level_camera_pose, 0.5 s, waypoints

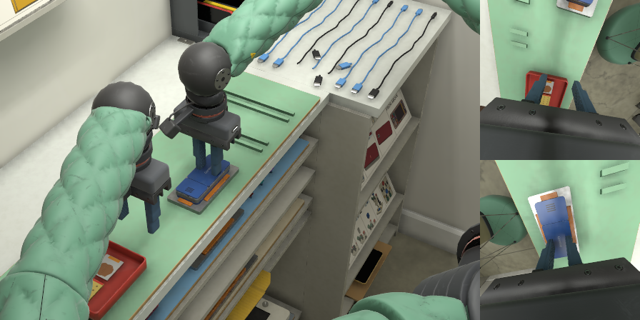R -56 855 971, 0 100 0, -86 0 52, 22. L -162 811 793, 0 100 0, 86 0 -51, 50. Camera 901, 0 66 75, 100 0 0
R486714493500600500414500552022 L460703448500600500586500449050

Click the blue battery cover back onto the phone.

R486715493500600500414500552022 L459703448
